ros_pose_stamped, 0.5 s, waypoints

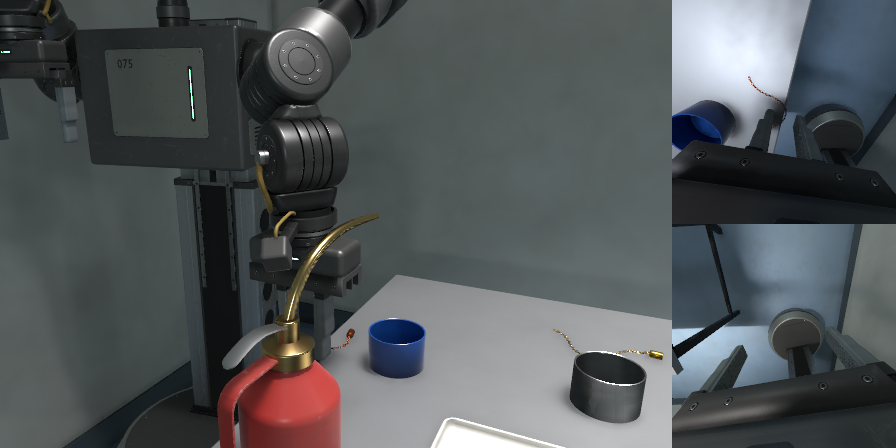R 457 15 223, 0 0 -100, 0 -100 0, 110. L 566 451 16, -1 0 -100, -19 -98 0, 28. Camera 1070 630 302, -92 -27 -27, -27 96 -1
right_pose: {position: {x: 0.4569, y: 0.0152, z: 0.2231}, orientation: {x: 1.000, y: -0.001, z: 0.000, w: 0.000}}
right_gripper: {position: 0.1100}
left_pose: {position: {x: 0.5655, y: 0.4514, z: 0.0156}, orientation: {x: -0.995, y: 0.096, z: 0.004, w: 0.001}}
left_gripper: {position: 0.0285}

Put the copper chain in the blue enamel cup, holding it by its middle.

right_pose: {position: {x: 0.4569, y: 0.0153, z: 0.2231}, orientation: {x: 1.000, y: -0.001, z: 0.000, w: 0.000}}
left_pose: {position: {x: 0.5658, y: 0.4516, z: 0.0095}, orientation: {x: -0.995, y: 0.096, z: 0.001, w: 0.002}}
left_gripper: {position: 0.0000}
